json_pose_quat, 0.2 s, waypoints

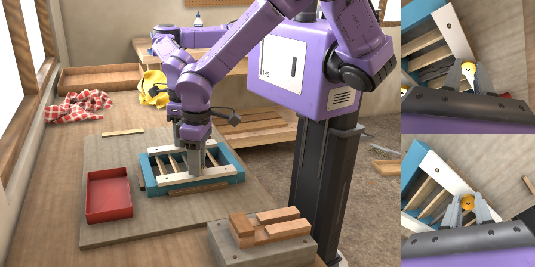R 446 -22 876, 0 0 -100, -72 -70 0, 27. L 479 133 877, 0 0 -100, 72 69 0, 27. Base. Camera 813 788 1309, -42 -80 -42, -88 47 -1
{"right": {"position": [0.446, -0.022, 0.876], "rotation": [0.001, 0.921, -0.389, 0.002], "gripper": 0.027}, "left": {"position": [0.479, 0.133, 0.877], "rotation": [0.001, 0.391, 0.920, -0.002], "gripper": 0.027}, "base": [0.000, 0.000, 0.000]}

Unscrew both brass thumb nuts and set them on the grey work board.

{"right": {"position": [0.445, -0.021, 0.876], "rotation": [0.001, 0.996, -0.094, 0.000], "gripper": 0.020}, "left": {"position": [0.478, 0.132, 0.876], "rotation": [0.001, 0.096, 0.995, -0.002], "gripper": 0.020}}
